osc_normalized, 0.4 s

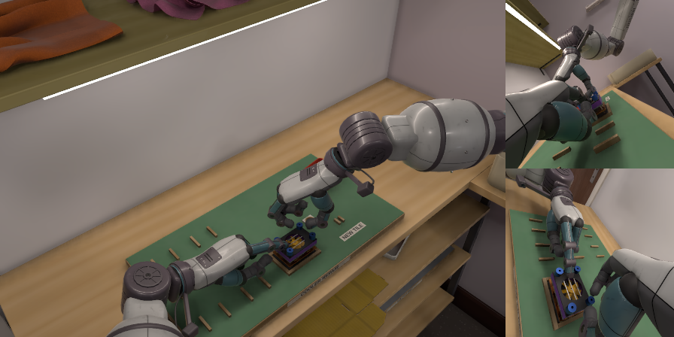R 626 -39 63, 0 0 -100, 73 69 0, 10, tips 24 37 133, 26 80 135, 9 54 92. L 624 92 24, -1 -61 -79, 0 79 -61, 0, tips 44 -96 117, 40 -136 150, 7 -50 80. Base. Camera 135 471 799, 61 -48 -63, -64 -77 -3

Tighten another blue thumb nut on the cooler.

[-0.010, -0.004, 0.055, 0.000, 0.000, 0.000, 0.83, 0.000, 0.000, 0.000, 0.000, 0.000, 0.000, 0.000, 0.000, 0.000, 0.000, 0.000, 0.000, 0.000, 0.000, 0.000, 1.00, 0.000, 0.000, 0.000, -0.003, 0.006, -0.001, 0.000, 0.000, 0.000, 0.000, 0.000, 0.000]
